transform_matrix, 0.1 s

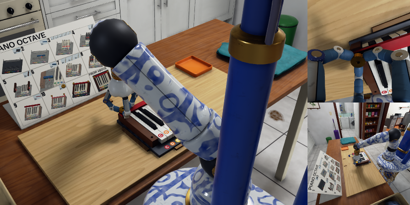R 517 -43 68, 3 -1 -100, -78 -62 -2, 20, tips 0 -19 132, 14 9 132, -15 9 131. Base. Camera -242 447 765, 62 -51 -59, -65 -76 -2
matrix: 0.623 -0.781 0.029 0.517 -0.782 -0.624 -0.006 -0.043 0.022 -0.019 -1.000 0.068; gripper: 0.020; thumb: 0.000 -0.019 0.132; index: 0.014 0.009 0.132; middle: -0.015 0.009 0.131
base: 0.000 0.000 0.000

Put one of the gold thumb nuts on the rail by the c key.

matrix: 0.175 -0.984 0.015 0.515 -0.984 -0.175 -0.024 -0.042 0.026 -0.011 -1.000 0.067; gripper: 0.005; thumb: 0.000 -0.017 0.131; index: 0.011 0.007 0.131; middle: -0.013 0.008 0.130
